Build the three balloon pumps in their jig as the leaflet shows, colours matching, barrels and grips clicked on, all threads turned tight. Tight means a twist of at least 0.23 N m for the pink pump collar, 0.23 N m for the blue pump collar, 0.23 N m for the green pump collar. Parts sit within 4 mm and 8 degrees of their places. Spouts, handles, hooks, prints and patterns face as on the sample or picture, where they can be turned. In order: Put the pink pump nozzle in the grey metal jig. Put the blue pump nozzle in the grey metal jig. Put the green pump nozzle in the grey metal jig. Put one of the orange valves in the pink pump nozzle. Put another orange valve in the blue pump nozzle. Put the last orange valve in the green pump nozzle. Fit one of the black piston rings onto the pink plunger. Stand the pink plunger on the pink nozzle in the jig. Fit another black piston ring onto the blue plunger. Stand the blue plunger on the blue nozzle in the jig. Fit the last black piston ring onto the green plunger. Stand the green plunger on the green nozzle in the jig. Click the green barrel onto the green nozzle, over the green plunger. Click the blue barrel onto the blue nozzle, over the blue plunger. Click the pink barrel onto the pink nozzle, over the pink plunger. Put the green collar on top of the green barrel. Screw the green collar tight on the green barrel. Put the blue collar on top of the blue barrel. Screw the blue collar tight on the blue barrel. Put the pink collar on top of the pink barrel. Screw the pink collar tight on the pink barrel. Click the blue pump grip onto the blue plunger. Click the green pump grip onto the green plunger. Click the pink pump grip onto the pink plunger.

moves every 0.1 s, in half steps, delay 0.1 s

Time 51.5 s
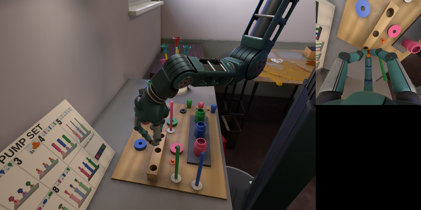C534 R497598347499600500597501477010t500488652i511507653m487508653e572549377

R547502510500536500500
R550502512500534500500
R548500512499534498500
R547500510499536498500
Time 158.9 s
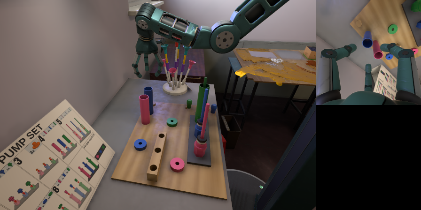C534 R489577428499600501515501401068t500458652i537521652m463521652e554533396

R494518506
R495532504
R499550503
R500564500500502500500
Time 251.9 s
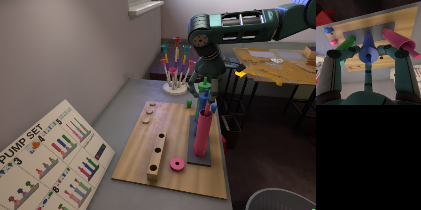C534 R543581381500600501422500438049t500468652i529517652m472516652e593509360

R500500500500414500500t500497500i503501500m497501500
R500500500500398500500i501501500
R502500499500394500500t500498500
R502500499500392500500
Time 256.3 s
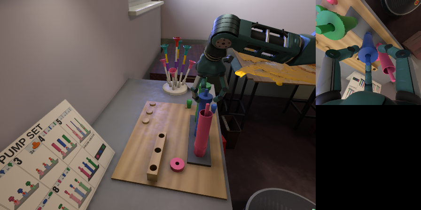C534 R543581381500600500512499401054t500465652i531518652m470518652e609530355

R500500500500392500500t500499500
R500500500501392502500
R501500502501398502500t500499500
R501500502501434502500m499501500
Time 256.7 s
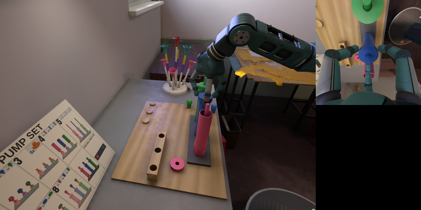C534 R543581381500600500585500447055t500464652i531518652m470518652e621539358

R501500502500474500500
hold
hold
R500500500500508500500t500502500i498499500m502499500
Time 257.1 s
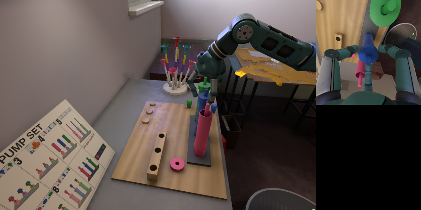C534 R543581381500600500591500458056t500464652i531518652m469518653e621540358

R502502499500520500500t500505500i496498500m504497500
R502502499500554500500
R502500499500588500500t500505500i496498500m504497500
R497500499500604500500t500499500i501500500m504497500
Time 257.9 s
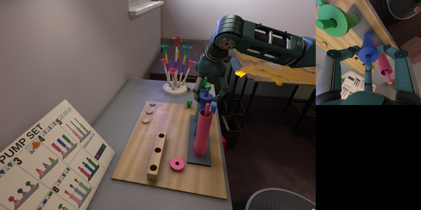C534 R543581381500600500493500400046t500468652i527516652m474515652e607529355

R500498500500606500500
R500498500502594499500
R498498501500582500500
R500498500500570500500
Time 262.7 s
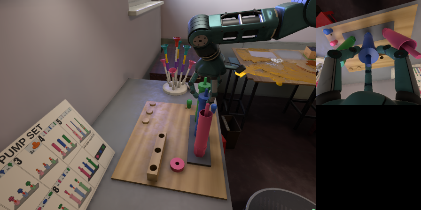C534 R543581381500600500419500441047t500469652i528516652m472516652e592508360

R498500501500452500500t500498500i502501500m498501500
R498500501500420500500t500498500i502501500m498501500
R502500499502402499500t500497500i502501500m498501500
R504500499502394499500
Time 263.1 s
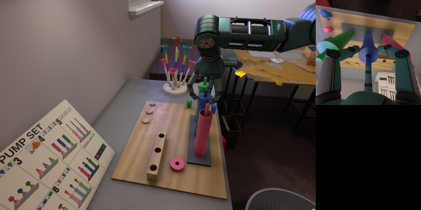C534 R543581381500600500452500412052t500466652i530517652m470517652e598518357

R504500499500392500500
R502500499500392500500t500499500
R501500502500392500500t500499500i501501500
R501500502500394500500m499500500
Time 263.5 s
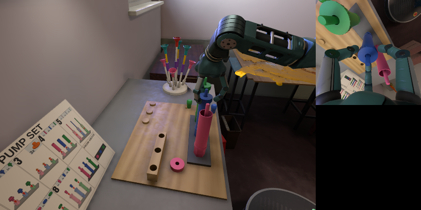C534 R543581381501600500530500405055t500464652i531518652m469518652e611533355

R501500502500394500500
R500500500501396502500
R500500500501428502500
R501500502
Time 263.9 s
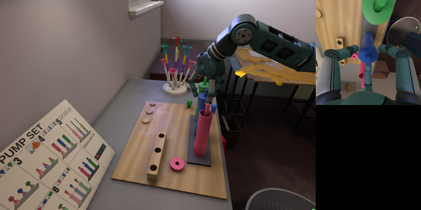C534 R543581381500600501589500455056t500464652i532518652m469518652e621540358

hold
R500500500500500500500
hold
Rt500501500i499499500m501499500
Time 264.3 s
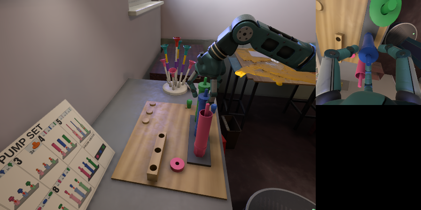C534 R543581381500600501590501457056t500464652i532518652m469518652e622540358

R501500502500506500500t500505500i496498500m504498500
R501502502500514500500
R501502497497544499500t500505500i496498500m504498500
R501500497499582498500t500502500i496498500m504498500
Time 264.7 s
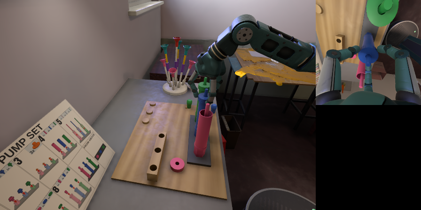C534 R544581381500600500583500444049t500468652i529517652m471516653e621539358

R499500498500604500500t500501500i499499500m501499500
R497502499500610500500t500504499i495497498m505497498
R498500501500610500500t500508498i491495497m509495497
R498500501502608499500t500510497i489493496m511493496
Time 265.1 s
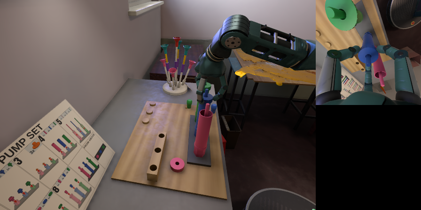C534 R543582381500600499527499404047t500468653i528516652m472516652e614535355

R498500501502608499500
R498500501500608500500
R500498500500596500500
R500498500500580500500
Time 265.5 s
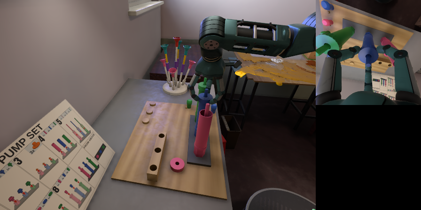C534 R543582381500600500443500418046t500469652i527516652m473516652e599518357

R498500501500572500500
R500498500500550500500
hold
R503500501500504500500
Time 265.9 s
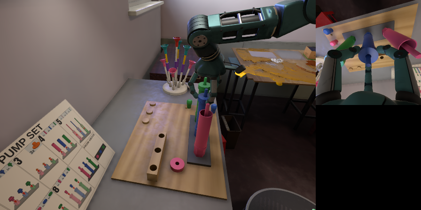C534 R543582381500600500418500443046t500469652i527516652m473516652e592506360

hold
Rt500508498i491494497m509494497
R500500500500498500500t500504499i496497499m504497499
R500500500500494500500t500499500i501500500m499500500
R500500500500490500500
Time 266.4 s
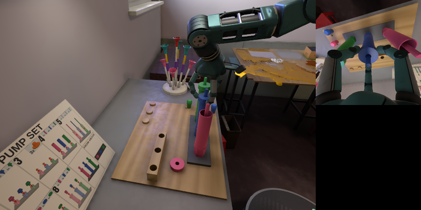C534 R543582381500600500418500442047t500469653i527516652m473516653e591506360

R502500499500488500500t500498500i501501500m499501500
R500500500500462500500t500498500i502501500m498501500
R499500498500428500500t500497500i503502500m497502500
R501500497500406500500i502501500m498501500
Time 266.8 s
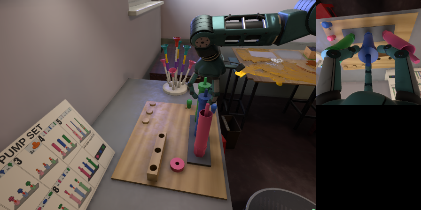C534 R543582381500600500433500426051t500466653i529517653m471517653e595512359

R502500499500396500500
R503500501500394500500
R503500501500392500500
R501500502500392500500
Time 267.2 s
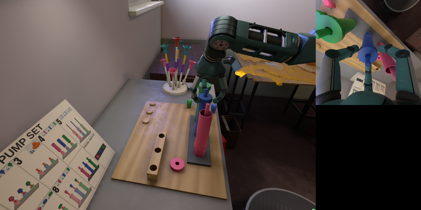C534 R543582381500600500504500400055t500464653i531518653m469518653e607529355

R501500502500394500500
R502500499501394502500
R502500499501394502500
R501500502501418502500
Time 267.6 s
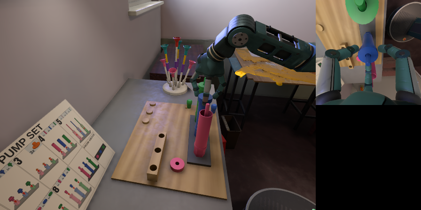C534 R543582381500600500575500434055t500464653i531518653m469518653e619538356

R499500503500460500500
R500500500500488500500
R500500500
hold
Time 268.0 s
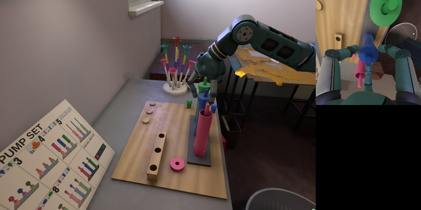C534 R543582381500600500591501458055t500464653i531518653m469518653e622540358

R500500500500504500500t500506500i495497500m505497500
R501500502500510500500
R502502499499534498500t500506500m505497500
R502502499499572498500t500502499i499499499m501499499
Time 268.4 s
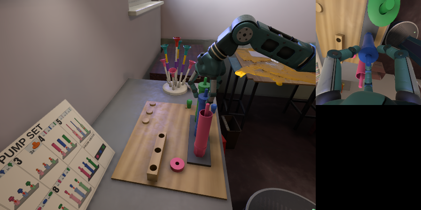C534 R543582381500600500585500447048t500468653i528516653m472516653e621540358

R499502498500600500500t500505498i494497498m505497498
R499502498500608500500t500508497i490494496m510495496
R497500499500610500500t500510497i487493496m512493496
R498500501502610499500
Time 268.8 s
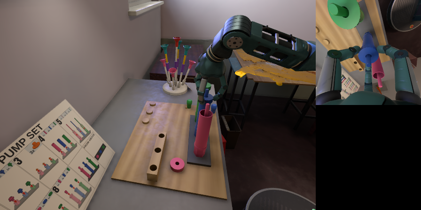C534 R544582381500600499533500406046t500469652i528516652m473515652e615536355

R498500501502608499500
R498500501500608500500
R500498500500600500500
R501498502500584500500
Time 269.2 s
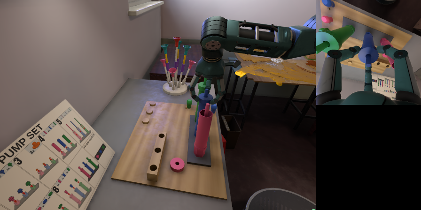C534 R543582381500600500455500411045t500469652i527516652m474515652e602524356

R499500503500572500500
R500498500500558500500
R502498499500530500500
R502498499500508500500
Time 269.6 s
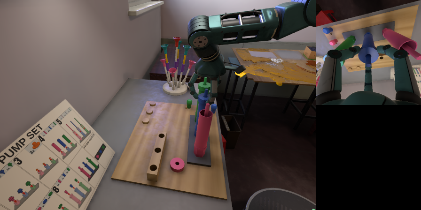C534 R543582381500600500418500442046t500469652i527516652m474515652e592508360

hold
hold
hold
R501500502500498500500t500508498i490494497m509495497
R501500502500494500500t500503499i496497499m504498499
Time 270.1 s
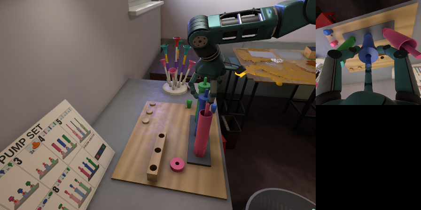C534 R543582381500600500418500443046t500469652i527516652m474515652e592506360

R500498500500490500500t500499500i501500500m499500500
R500498500500482500500t500499500
R500500500500454500500t500498500i501501500m499501500
R502500499500426500500t500498500i502501500m498501500
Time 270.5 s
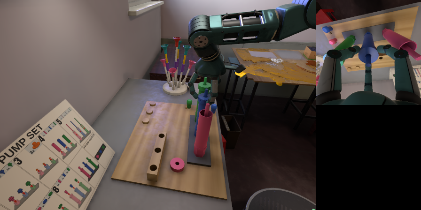C534 R543582381500600500423500436049t500467653i529517653m472516653e593510360

R501500497500410500500t500496500i503502500m497502500
R501500497500400500500t500497500
R502500499502394499500
R503500501502392499500
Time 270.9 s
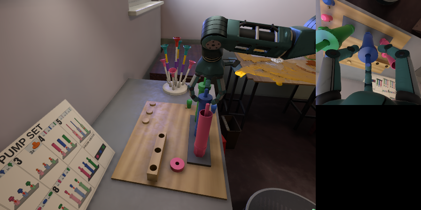C534 R543582381500600500486500401056t500463653i532518653m469518653e608529355

R501500502500392500500
R501500502500392500500
R503500501500394500500
R502500499500394500500
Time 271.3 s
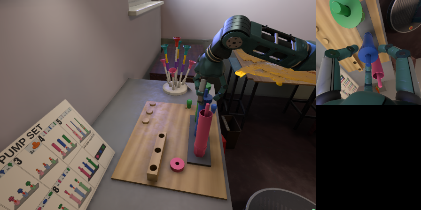C534 R543582381501600500562500422056t500463653i532518653m469518653e619538356

R501500502501422502500
R499500503501464502500
hold
hold
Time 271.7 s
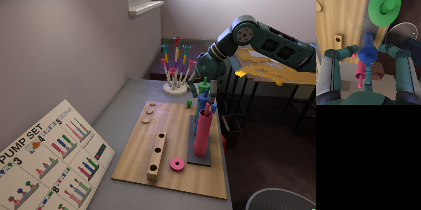C534 R543582381500600501590501457056t500463653i532518653m469518653e622540358

Rt500501500i499499500m501499500
R503500501500506500500t500506500i495497500m505497500
R503502501500518500500
R502502499497554499500t500506500i495497500m505497500
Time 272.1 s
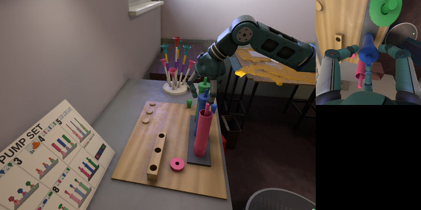C534 R543582381500600501589501454051t500466653i530517653m471517653e622540358

R499502498497590499500t500501500i495497500m501500500
R497502499500606500500t500503499i497498499m504498499
R499502498502610499500t500507498i493496497m508495497
R499500498502612499500t500511496i489494495m513493495
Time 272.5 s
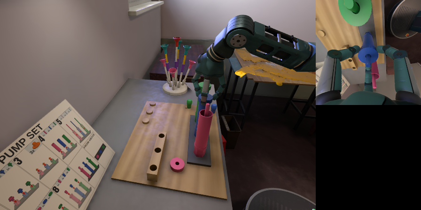C534 R543582381500600499551500414048t500467653i527516653m472516653e616537356

R498500501500610500500
R498500501500610500500i489494496
R500498500500604500500
R501498502502564499500
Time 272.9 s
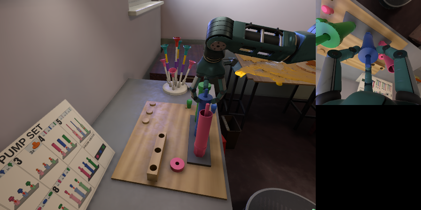C534 R543582381500600500471500404045t500469652i526515652m473516652e604525356

R501498502500524500500
hold
hold
R500498500500498500500t500507498i492495497m509494497
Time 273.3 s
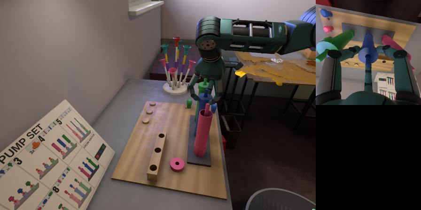C534 R543582381500600500446500416045t500469652i526515652m473516652e599520357

R500498500500494500500t500503499i497498499m503498499
R500498500500490500500t500499500i501500500m499500500
R500498500500482500500t500499500i501501500m499501500
R500500500500448500500t500498500i501501500m498501500
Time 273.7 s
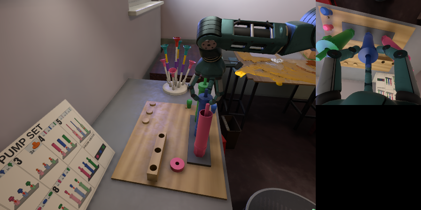C534 R543582381500600500450500414047t500468653i527516652m472516653e600520357

R499500498500412500500t500498500i502501500m498501500
R502500499500396500500t500496500i503502500m497502500
R502500499500392500500t500497500
R503500501500392500500t500499500
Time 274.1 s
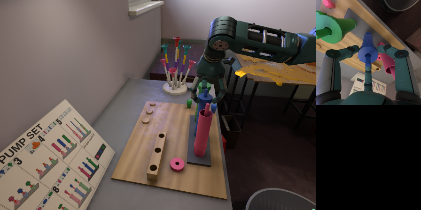C534 R543582381500600500503500400053t500465653i529517653m470517653e609530355

R503500501500392500500i501501500
R501500502500392500500
R501500502501398502500
R501500502501436502500
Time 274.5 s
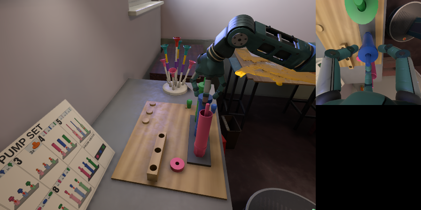C534 R543582381501600500575499433056t500463653i531518653m468518653e619539357

hold
hold
R500500500500500500500
R500500500
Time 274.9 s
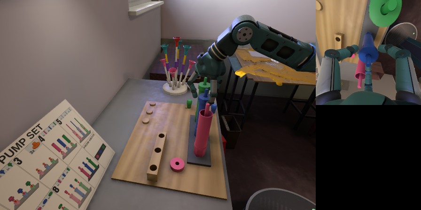C534 R543582381500600500590500457056t500463653i531518653m468518653e622540358

Rt500504500i497498500m503498500
R502498499500504500500t500506500i495497500m505497500
R502496499500510500500
R500496500500516500500t500506500i495497500m505497500
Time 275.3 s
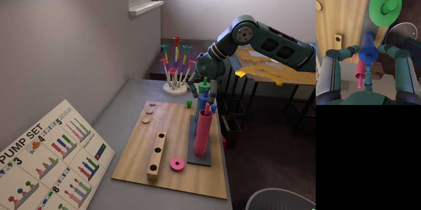C534 R543581381500600500589500455049t500467653i529517653m471517653e622540358

R498498501500520500500t500502499i498499499m502499499
R500500500500528500500t500514494i482490492m518490492
R500502500500538500500t500527487i467481481m533481481
R499502498500554500500t500535481i458476470m541476471
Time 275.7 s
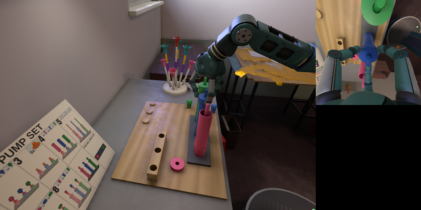C534 R543582381500600500580500440045t500470652i527516652m473515652e620539357

R499500498500570500500
R500500500500578500500
R498500501502574499500t500532483
R498498501502548499500
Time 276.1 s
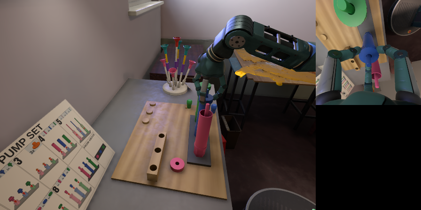C534 R543582381500600500540500408043t500471651i527516652m474515652e614535355

hold
hold
hold
hold
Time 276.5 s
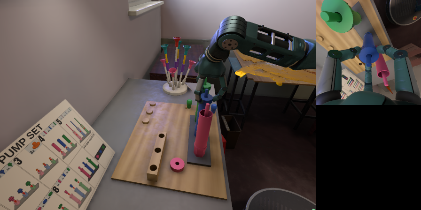C534 R543582381500600500527500404043t500471651i527515652m474515652e613534355

R501508502500512500500
R501514502500526500500
R501522502500534500500
R503528501500536500500
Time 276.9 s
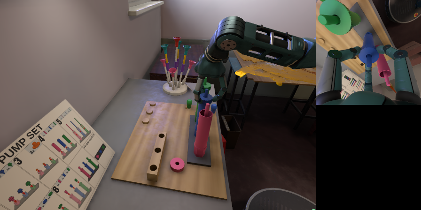C534 R543582382500600500519500402043t500471651i527515651m474515651e611533355

R503532501499538498500i459477472m540478472
R503536501501540497500
R502536499501538497500
R502538499499536496500
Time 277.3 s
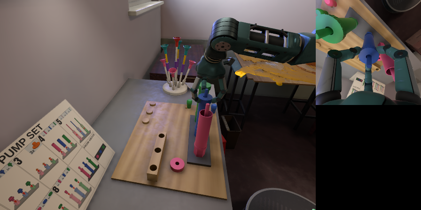C534 R543583382498600501493501400043t500472651i527515651m474515651e607528355

R503538501499530496500
R504536501499522496500
R504536501499514496500
hold
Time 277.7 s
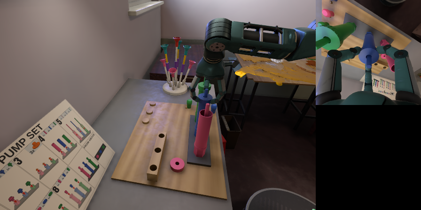C534 R543583382498600501473500404043t500472651i527515651m474515651e603525356

hold
R504522499t500525488i468481482m532482482
R502508499t500509497i488493496m512493496
R503506501t500499500i500500501m501500500
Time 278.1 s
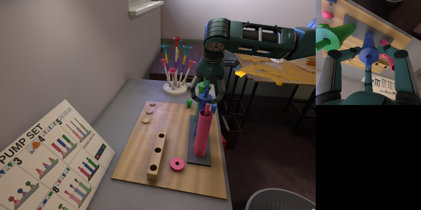C534 R543582382499600501471500404043t500471651i527515651m474515651e603525356

R503504501t500499500i501500500m499500500
R504492499t500499500m499501500
R504472499500500500500t500498500i501500500m499501500
R500444500500496500500t500495500i504502500m496502500
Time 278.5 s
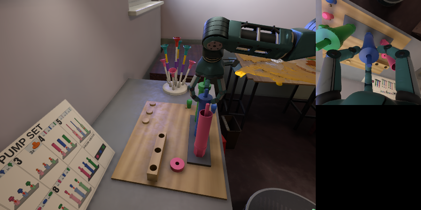C534 R544581382500600500470500405049t500469652i529517651m471517652e604525356

R501430497500492500500t500489500i508505500m491505500
R505440484502488506500t500490501i508504501m492505501
R514460466504486511500
R525478440506482519500
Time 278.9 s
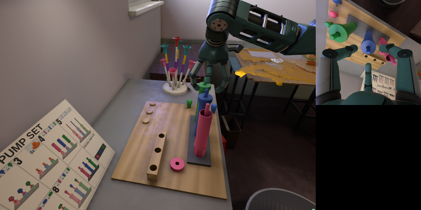C534 R544569381498600501476500403064t500460652i535520652m465520652e605526355

R531492419506480525500t500499500
R536500407506478525500
R535504405505476522500
R534508403502476514500
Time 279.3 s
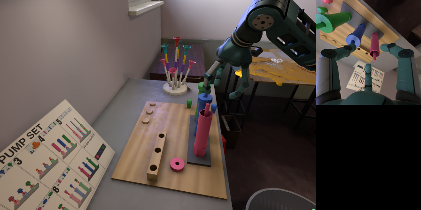C534 R550566365480598503490502401069t500457652i537521652m463521653e618539346

R534510403499476504500
R534514401498476501500
R533520399497474499500
R534526401499474496500
